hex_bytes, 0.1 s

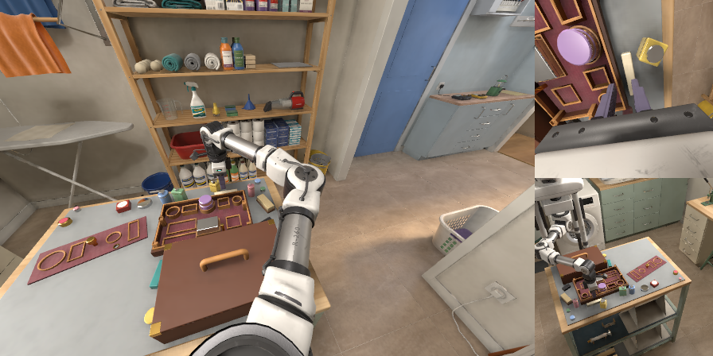R -185 478 563, -1 100 -1, -24 1 97, 27. Base. Camera 568, 0 62 78, 100 0 0

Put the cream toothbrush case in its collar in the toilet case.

7F88178507FF80380FC05800800800
